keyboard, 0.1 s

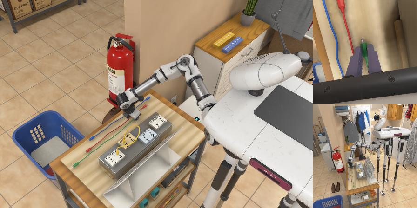R -36 1341 1079, 27 92 29, 74 0 -68, 12. Base. Camera 2175, 5 75 66, 100 -6 0

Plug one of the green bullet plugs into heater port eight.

> d1 r15 w5 q2 x12
